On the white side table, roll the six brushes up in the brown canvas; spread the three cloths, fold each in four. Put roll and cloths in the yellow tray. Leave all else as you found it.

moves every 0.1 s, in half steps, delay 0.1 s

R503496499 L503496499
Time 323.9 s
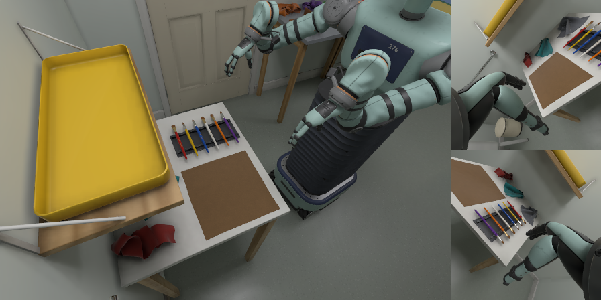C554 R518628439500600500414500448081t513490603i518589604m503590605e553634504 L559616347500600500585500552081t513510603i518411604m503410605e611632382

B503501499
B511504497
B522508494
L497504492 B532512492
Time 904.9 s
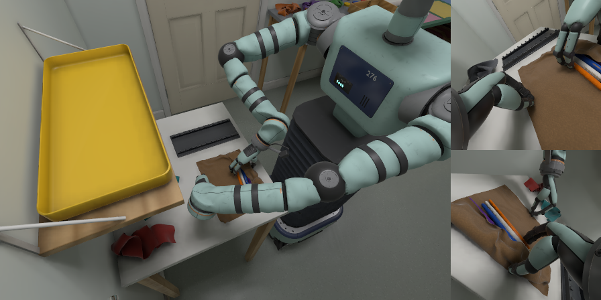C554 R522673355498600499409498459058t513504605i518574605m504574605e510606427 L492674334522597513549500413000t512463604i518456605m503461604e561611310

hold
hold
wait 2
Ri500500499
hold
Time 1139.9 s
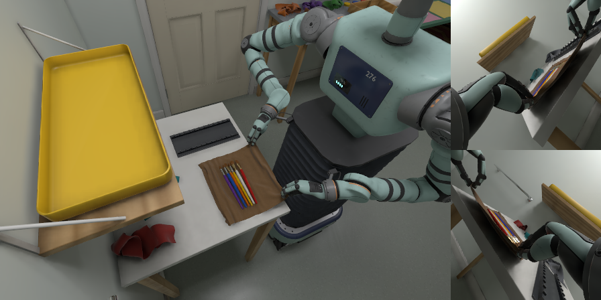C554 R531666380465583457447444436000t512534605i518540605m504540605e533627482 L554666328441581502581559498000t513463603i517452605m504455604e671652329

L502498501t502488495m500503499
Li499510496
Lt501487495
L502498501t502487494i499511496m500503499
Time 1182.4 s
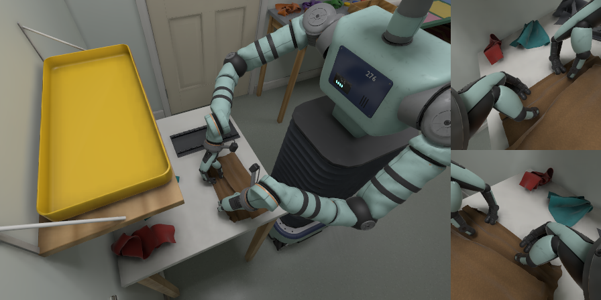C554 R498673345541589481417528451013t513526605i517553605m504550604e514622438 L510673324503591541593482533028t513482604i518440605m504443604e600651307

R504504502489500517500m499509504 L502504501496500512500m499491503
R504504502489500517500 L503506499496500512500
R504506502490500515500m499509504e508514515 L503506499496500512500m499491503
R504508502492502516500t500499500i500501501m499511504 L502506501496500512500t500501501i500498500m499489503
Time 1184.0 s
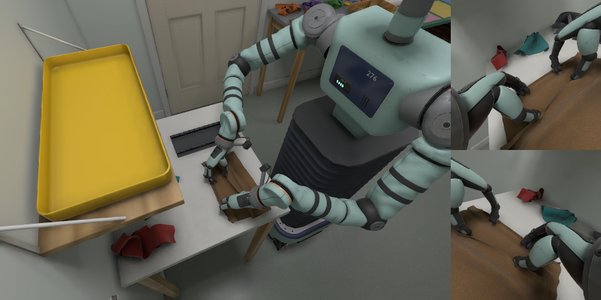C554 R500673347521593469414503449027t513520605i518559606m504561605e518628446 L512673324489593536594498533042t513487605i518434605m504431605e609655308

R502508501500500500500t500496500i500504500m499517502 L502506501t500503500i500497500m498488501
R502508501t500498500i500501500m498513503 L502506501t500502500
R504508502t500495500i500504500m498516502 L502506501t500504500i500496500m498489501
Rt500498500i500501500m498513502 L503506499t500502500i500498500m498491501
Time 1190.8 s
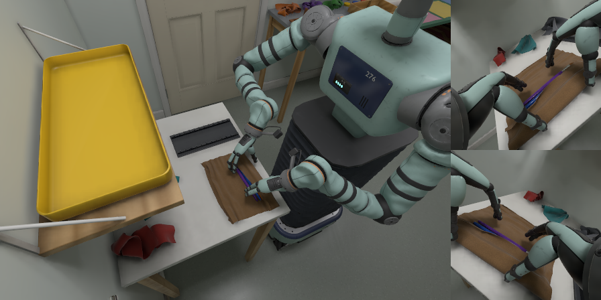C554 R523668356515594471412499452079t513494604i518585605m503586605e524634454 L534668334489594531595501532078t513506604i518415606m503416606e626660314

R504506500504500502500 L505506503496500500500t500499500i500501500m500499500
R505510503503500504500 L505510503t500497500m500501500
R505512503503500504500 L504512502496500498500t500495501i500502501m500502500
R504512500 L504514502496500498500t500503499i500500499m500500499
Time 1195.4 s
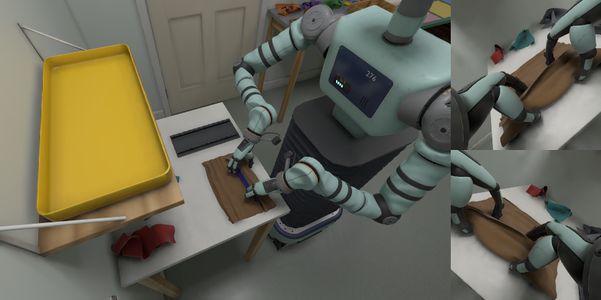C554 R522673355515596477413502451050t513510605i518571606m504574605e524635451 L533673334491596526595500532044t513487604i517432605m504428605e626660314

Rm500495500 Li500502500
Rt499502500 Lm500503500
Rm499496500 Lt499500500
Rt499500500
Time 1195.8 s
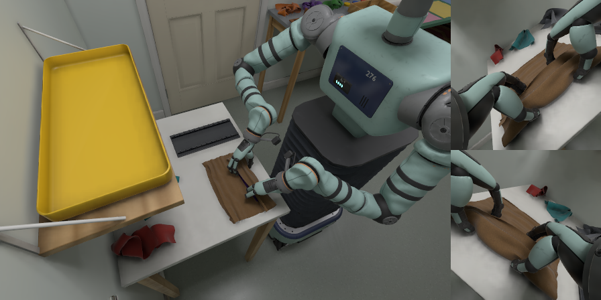C554 R522673355515596477413502451044t513513604i518568605m504571605e524635451 L533673334491596526595500532039t513484604i517435605m503432605e626660314

hold
hold
hold
hold
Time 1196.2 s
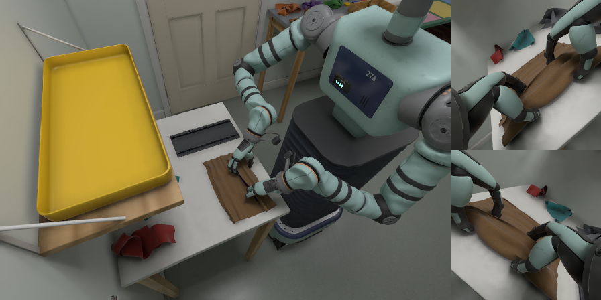C554 R522673355515596477413502451044t513512604i518567605m503570604e524635451 L533673334491596526595500532038t513485604i517435605m504433605e626660314

Lt500501500
hold
hold
hold
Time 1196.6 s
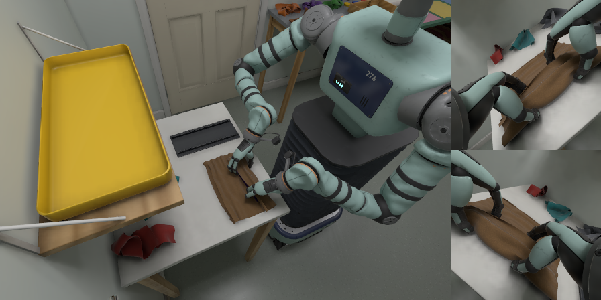C554 R522673355515596477413502451044t513512604i518567605m503570604e524635451 L533673334491596526595500532039t513485604i517435605m504433605e626660314

hold
Rt500499500
hold
hold
hold
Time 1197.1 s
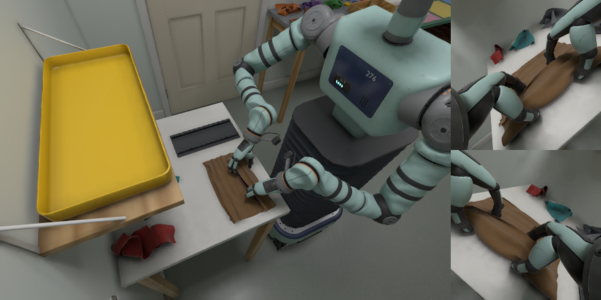C554 R522673355515596477413502451044t513512604i518567605m503570604e524635451 L533673334491596526595500532039t513485604i517435605m504433605e626660314

hold
hold
hold
hold
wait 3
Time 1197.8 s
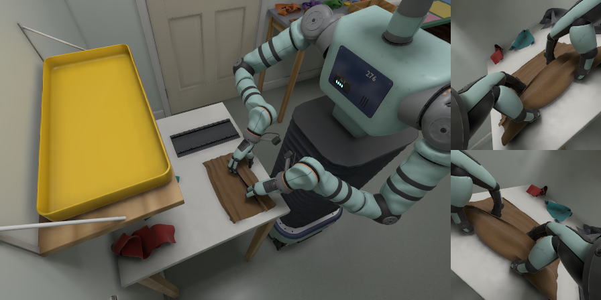C554 R522673355515596477413502451045t513511604i518567605m503570604e524635451 L533673334491596526595500532039t513485604i517435605m504433605e626660314

hold
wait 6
R502500501m500499501 L500498500501500498500
R502500501501500498500i500501501 Lt500501500i500499500
R500498500502498496500t500498501i500502501m500500501 L500498500501500498500t500503500i500498500m500499500
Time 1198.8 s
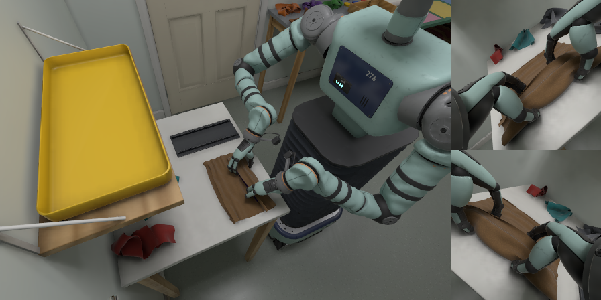C554 R522673355515596477413502451044t513511604i518567605m503570604e524635451 L533673334492596527595499532039t513485604i517435605m504433605e625660314

Rt500498500 L500498500502500496500m500500501
R500500500502500496500
R500500500i500499500m500499501 L498498499499502497500t500500501i500501500
R500500500502500496500 L498498499500502496500i500501500
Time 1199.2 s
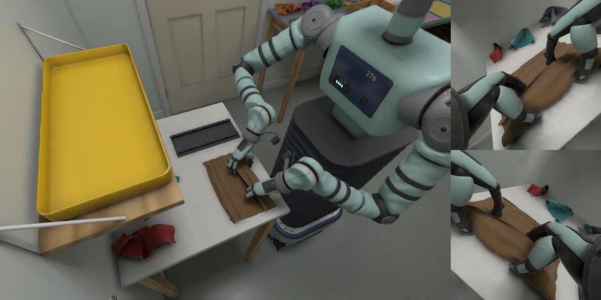C554 R521673355517596478413504451047t513510604i518569606m504569605e523634451 L532673334493596527595497532042t513488604i517433605m504434605e624660314

R500500500t500501500 Lt500499500i501500500
R500500500502498496500t500505500i500499499m500499500 L500498500501500498500t500495499i500502500m500501500
R500500500t500507500i500497499m500498500 L498498499501500498500t500494499i500503500m500502500
R500500500502500496500t500507500 L498498499502502496500t500494499
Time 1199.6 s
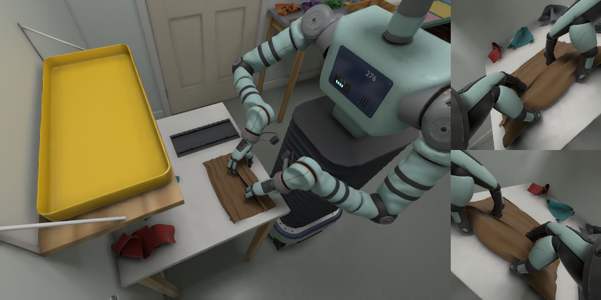C554 R521673355519596479413506450045t513510604i518568606m504568605e523633450 L532673334496596527595495531040t513487605i518434605m504435605e623660314

R500498500i500498500m500498500 Li500503500m500502500
R500498500501500498500m500498500 L500498500501500498500
R500498500502498496500 L500498500501500498500
Rt500501500 L500496500502500496500t500499500i500501500
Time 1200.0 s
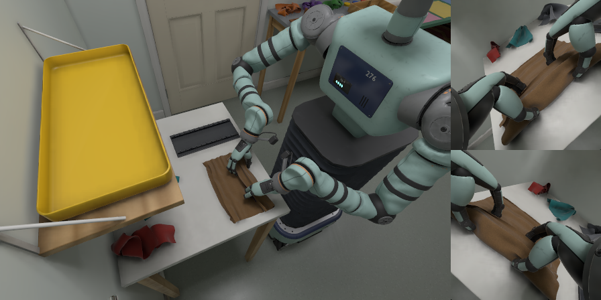C554 R521673355520596479414508450039t513515604i518566605m504567605e522633450 L532673333498596528595493530033t513482604i518436605m504437605e621659314

R500498500501500498500t500499500 Lt500501500
R500498500501500498500t500498500 L498498499501502498500t500502500m499500500
R500498500501500498500t500499500 L498498499501502498500t500501500
R500498500501500498500 L500496500501500498500
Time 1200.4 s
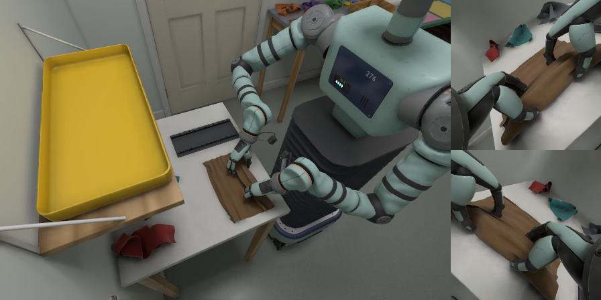C554 R521673355522596481414510450040t513514604i518566605m504566605e522632450 L531673333500596529595491530034t513483604i518437605m504438605e620659314

R500498500501500498500m499499501 L500496500499500497500t500498500i500502500
R500498500501500498500 Lt500496500i500503500m500501500
hold
Lt500496500m501502500
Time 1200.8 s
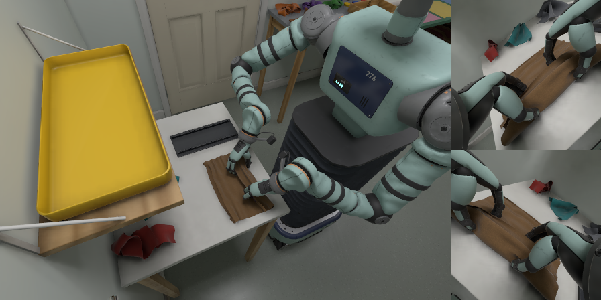C554 R520673355523595481414511450039t513513604i518565605m503565605e521632449 L531673333502596529595489529032t513483604i518438605m503437605e619659314

Li500502500
Rt500501500 Lt500499500
Lm500501500
hold
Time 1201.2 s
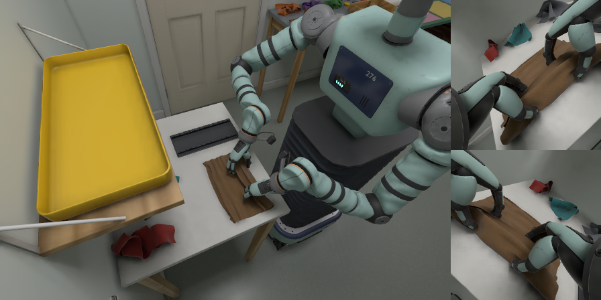C554 R520673355523595481414511450040t513513604i518565605m503565605e521632449 L531673333502596529595489529028t513480604i518440605m504439605e619659314

hold
Rt500499500i500502500m500503500 Lt500501500
R501500503499502502500t500498500i500503500m500504500
R501500503497504501500t500496500i500504500m500506500
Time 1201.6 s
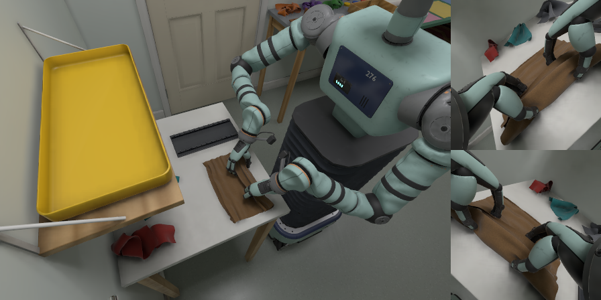C554 R520673355523595481414511450040t513513604i518566605m503565605e521632449 L531673333502596529595489529028t513481604i518440605m504440605e619659314

R501500503495504502500i500502500
R499500502494504504500t500495500i500504500m500509501
R501500503494504504500t500498500i500502500m500507501 Li500499500
R501500503494504504500t500496500i500505500m500510500
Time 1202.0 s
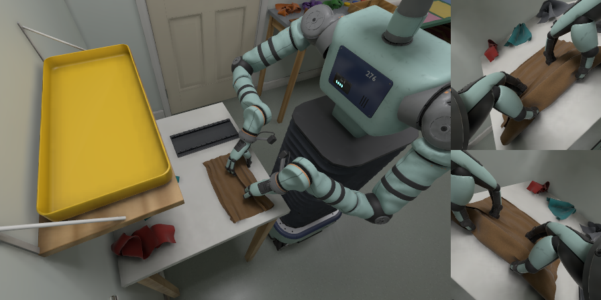C554 R520673355521595477413508452048t513509605i518569605m504569605e522633451 L531673333502596529595489529029t513481604i518440605m504440605e619659314

R501500503495504506500t500498500i500502500
R502500501495502506500t500495500i500505500m499509500
R502498501494502508500t500497500i500503500
R502498501493502510500t500496500i500503500m499505500
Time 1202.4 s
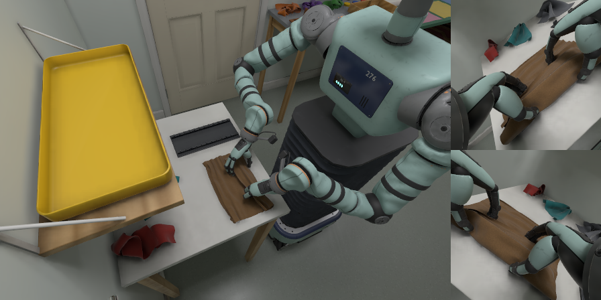C554 R520673355517595473411502454058t513505605i518573605m504578605e524635452 L531673333502596529595489529029t513481604i518439605m504440605e619659314

R504496502493500510500t500497500i500502500m500499500
R504492502491500513500m501497500
R505492503491500518500t500498500i500502500e509508509
R508492502490500520500e511510510
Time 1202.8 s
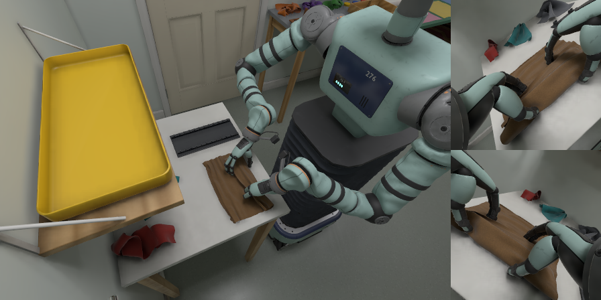C554 R520672355508594467411492454065t513501605i518577605m503581605e527637455 L531673333502596529595489529029t513481604i518439605m504440605e619659314

R506490501489500521500t500498500i500502500e515512510
R506490501489500521500t500499500e515512510
R505492503489500521500t500499500i499502500m500501500
R505494503489500521500
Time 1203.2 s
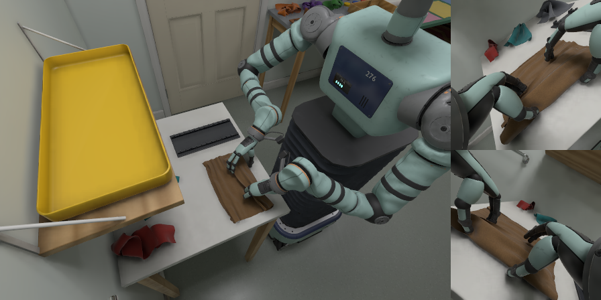C554 R520671355494592460414475456067t512499605i518579605m504579605e530639457 L531673333502596529595489529029t513481604i518439605m504440605e619659314

R505496503490500520500t500502500i500498500m500498500
R506498501489500517500t500504500i500496500
R507498504490500515500t500502500i500498500
R509500504492498516500t500501500i500499500
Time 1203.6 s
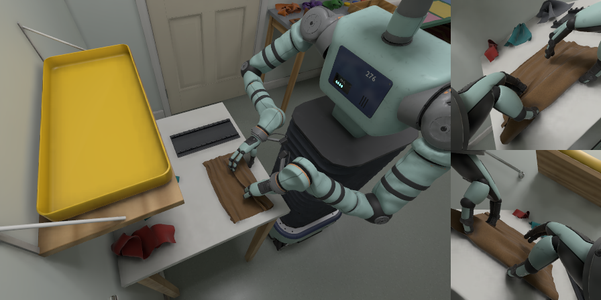C554 R521670356481586453419459458064t513501605i518578605m504578605e533642459 L531673333502596529595489529029t513481604i518439605m504440605e619659314

R509500504492498516500t500506500i500496500m500497500
R507502504492498516500t500509500i500493500m500496500e504502506
R505502503493498514500t500507500
R504500502495498511500t500509500i500493500m500494500
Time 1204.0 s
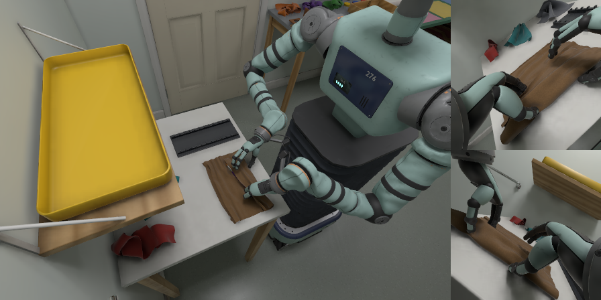C554 R522670356471580448425447460054t513507605i518574605m504575605e536643461 L531673333502596529595489529029t513481604i518439605m504440605e619659314

R506498501496498507500t500506500i500495500
R504498500499498502500t500508499i500493500m500494500
R500498500501500498500t500505499m500495500
R498500499502500496500t499496500i500501500m500498500
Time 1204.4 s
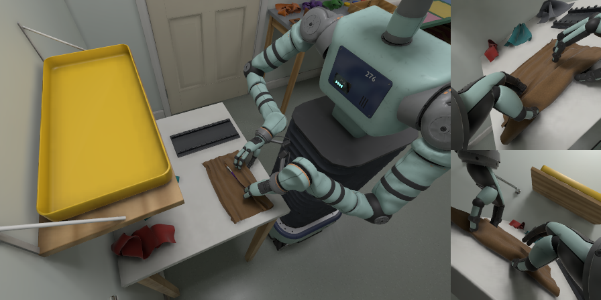C554 R523670356468577445429442460040t513515605i518566605m504569605e536643462 L531673333502596529595489529029t513481604i518439605m504440605e619659314

R498500499504500493500t499495500i500502500m500499500
R498500499504500491500
R500500500504498493500t500499500i500499500m500498500
R500500500504498493500
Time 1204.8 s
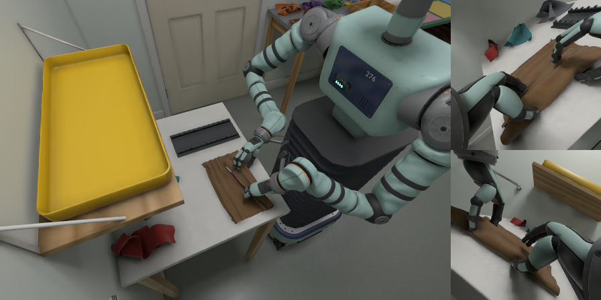C554 R522671356472580447426447459040t513513604i518566605m504567605e535643462 L531673333502596529595489529029t513481604i518439605m504440605e619659314

R498500499506500492500t500500501
R498500499506500492500
R498502499504500493500
R496502498504500493500t499499500
